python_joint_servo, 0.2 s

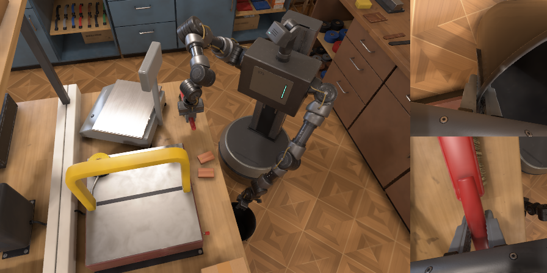R joints 138 17 -130 91 -71 45 108, 537 -224 916, -3 -4 -100, -71 70 -1, 22. L joints 47 3 -121 32 -20 4 56, 516 117 238, 18 -25 -95, 96 26 11, 8. Torso joints 480. Camera 1213 249 1972, -49 -28 -82, -54 84 3
right.servo_j([2.403, 0.302, -2.270, 1.596, -1.241, 0.785, 1.892])
right.gripper.move(0.022)
left.servo_j([0.824, 0.059, -2.118, 0.565, -0.346, 0.061, 0.977])
left.gripper.move(0.008)
torso.move(0.480)

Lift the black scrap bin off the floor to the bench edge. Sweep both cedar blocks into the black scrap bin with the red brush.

right.servo_j([2.433, 0.228, -2.280, 1.529, -1.259, 0.849, 1.805])
right.gripper.move(0.000)
left.servo_j([0.886, 0.224, -1.983, 0.915, -0.418, -0.149, 0.930])
left.gripper.move(0.000)
